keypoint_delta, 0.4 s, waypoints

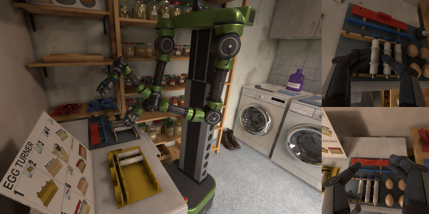R -363 280 921, -60 71 -37, -53 0 85, 65, tips 0 -42 145, 12 40 147, -12 40 147. L -212 458 872, -68 72 -11, -40 -24 89, 31, tips 0 24 145, 12 -23 146, -12 -24 147. Base. Camera 1388, 1 37 93, 100 -2 0

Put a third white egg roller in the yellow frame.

R500500500502500496497500504t500499500i500500500m500500500 L483545504498498504502500497t500500500i500500500m500500500 B500500500
